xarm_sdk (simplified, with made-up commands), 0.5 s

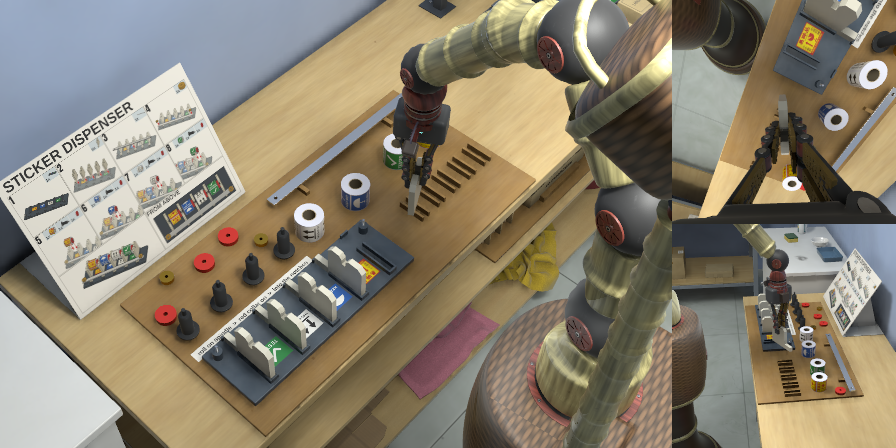R 485 -190 159, 2 -5 -100, 93 37 0, 11. Base. Camera -101 821 1492, 38 -49 -79, -80 -60 -1
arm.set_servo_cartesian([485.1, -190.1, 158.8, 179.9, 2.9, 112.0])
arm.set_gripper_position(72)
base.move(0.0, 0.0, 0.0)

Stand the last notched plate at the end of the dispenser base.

arm.set_servo_cartesian([489.1, -114.3, 158.6, 179.2, 3.6, 150.3])
arm.set_gripper_position(2)
